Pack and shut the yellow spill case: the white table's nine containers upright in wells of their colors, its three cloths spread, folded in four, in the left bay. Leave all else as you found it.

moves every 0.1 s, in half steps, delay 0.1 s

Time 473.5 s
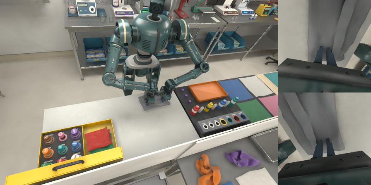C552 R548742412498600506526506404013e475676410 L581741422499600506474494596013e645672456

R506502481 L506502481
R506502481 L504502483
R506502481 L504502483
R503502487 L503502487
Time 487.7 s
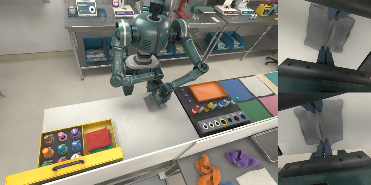C552 R561731427504600492408500462004e486693424 L570731404497600507593500537004e633661440

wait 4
R500502500
hold
hold
hold
R497482497500492500500 L503484500500492500500
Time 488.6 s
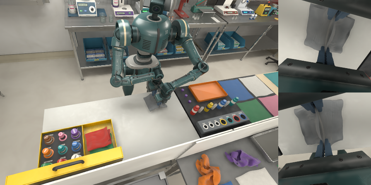C552 R561731427504600492408500462004e486693425 L570731404497600507593500537004e633661440

R494464495500486500500e499474470 L504466498500486500500
R492456494500484500500e498460456 L504456498500484500500
R491458492500482500500e496456455 L506458500500482500500
R489462491500478500500e492454457 L507462501500478500500
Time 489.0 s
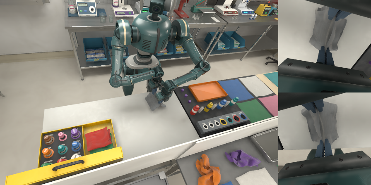C552 R560725427504600492411500455004e486688419 L570725404496600507589501545004e635659440

R488466490502472501500e489450457 L508464499500474500500
R488466487502470501500e487448460 L510466501500470500500
R488468487500470500500e485456471 L510468503500468500500
R488478487500468500500 L507480504498468499500
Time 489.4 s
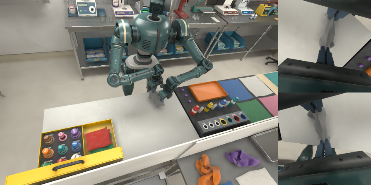C552 R557717424505600494421500438004e483677410 L572716404494600506579501561004e638656441

R488492487500468500500 L506492505500468497500
R487498484500468500500 L506498505501468498500
R489498485500468500500 L506498505500470500500
R489498485500468500500 L505498507500470500500
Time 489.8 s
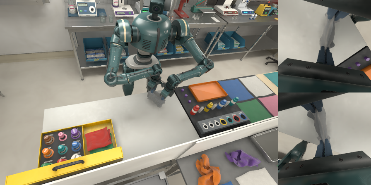C552 R554714421507600495440500420004e479672407 L573713405494600505560500580004e640655442

R489498485500468500500 L505498507500468500500
R490498484500468500500 L504498508500468500500
R491498482500468500500 L504498508500468500500
R491498482500470500500 L504498508500468500500
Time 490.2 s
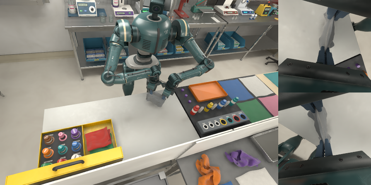C552 R552713418508600497461500408004e475669406 L574713407493600503540500592004e642656444

R493498484500470500500 L502498507498468499500
R493498484499468502500 L501498508498468499500e507498504
R494498482499468502500 L499498510500468500500
R494498482502468501500 L501498508500468500500
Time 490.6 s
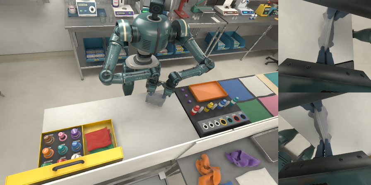C552 R551713414508600498484500401004e473666405 L575712409492600501517501599004e644657446

R496498483502468501500 L501498508500468500500
R496498483500468500500 L499498510500468500500
R497498482500468500500 L497498510500468500500
R497498482500468500500 L495498509498470499500
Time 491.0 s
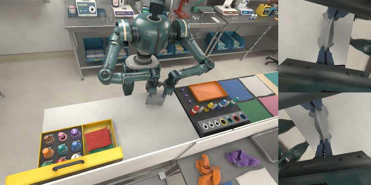C552 R550712410508600501508500400004e471664404 L574712411492600499493500600004e645658447

R499498483500470500500 L496498507498470499500
R499498486500474500500 L496498507500474500500
R499498489500480500500 L498498506501480498500
R499498492500488500500 L499498504501488498500
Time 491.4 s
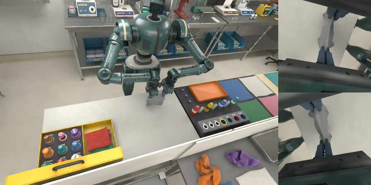C552 R550712407508600503528500404004e471661403 L573712413492600497473501596004e644660448

R500500497
hold
hold
hold
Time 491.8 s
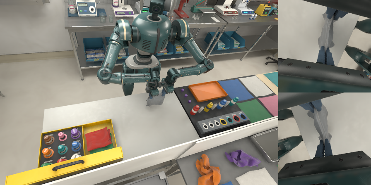C552 R550712406508600503531500405004e471661403 L573711413493600497469500595004e644660447

B500497500
B500494500
B500491500
B500488500
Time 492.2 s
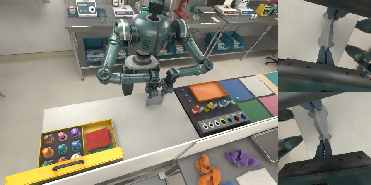C552 R549712406508600503531500405004e470661402 L572711413493600497469500595004e643660447

R498500499 B499485500
B499483500
L500500500 B499480500
B500477500
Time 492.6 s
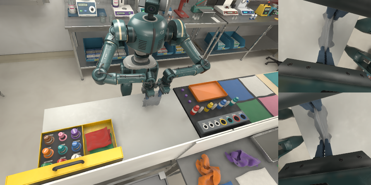C552 R543712404508600503531500405004e464661401 L566711411493600497469500595004e637660446

B500475500
B499473500
B499470499
B499468499
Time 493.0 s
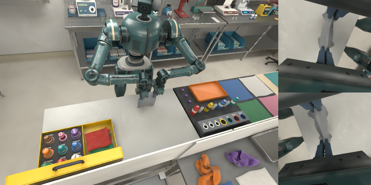C552 R531712401508600503531501405004e453661399 L554711408493600497470500595004e627660443

B499467500
B499465500
B499464500
B499463500
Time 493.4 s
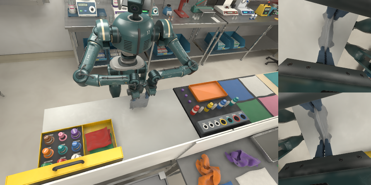C552 R516712398508600503531500405004e439661395 L540711405493600497470500595004e613660440

B499462500
B499461500
B499460499
B499460499
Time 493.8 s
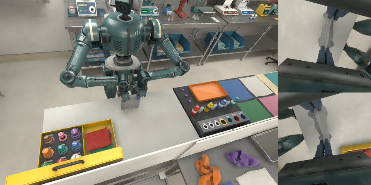C552 R500712394508600503531500405004e423661391 L523711401493600497470500595004e597660436

B499460500
B499461500
B499461500
B499462500
